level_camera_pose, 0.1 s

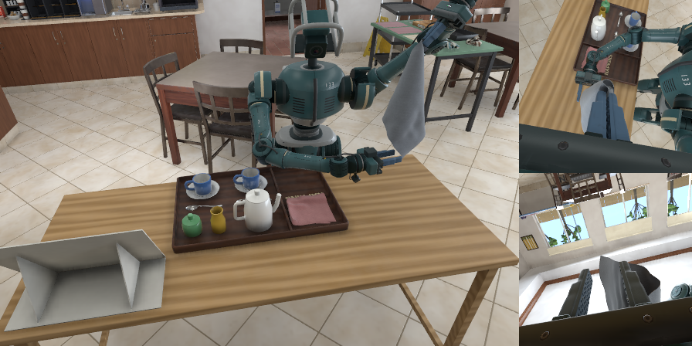R 455 657 1059, 98 -5 21, -21 0 98, 37. L 503 283 1117, -63 77 -12, -19 0 98, 2. Base. Camera 863, -2 56 83, 100 4 0
R614664515598495521479500598037 L626571529437577488481500598002 B500500500

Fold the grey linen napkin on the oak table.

R617664515598495521479499598034 L626571529437577488482500598004
